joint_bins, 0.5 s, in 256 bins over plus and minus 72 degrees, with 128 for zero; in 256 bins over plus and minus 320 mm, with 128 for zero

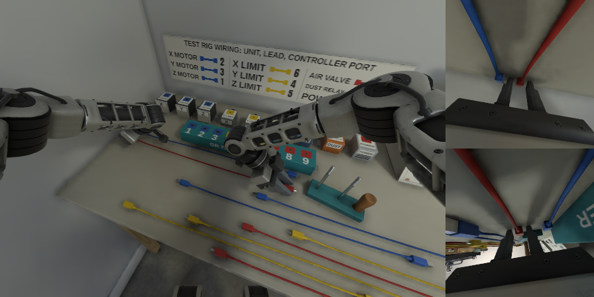R joints 84 9 -125 77 93 -104 1, 385 -190 15, -28 -72 -64, 93 -36 0, 27. L joints 81 22 -122 56 53 -76 -57, 600 353 15, 28 71 -64, -93 37 0, 27. Torso joints 389. Base. Head 0 48. Camera 118 0 480, 67 0 -74, 0 -100 0

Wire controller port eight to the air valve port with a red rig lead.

128 128 128 128 128 128 128 1 128 128 128 128 128 128 128 1 128 128 128 128 128 128
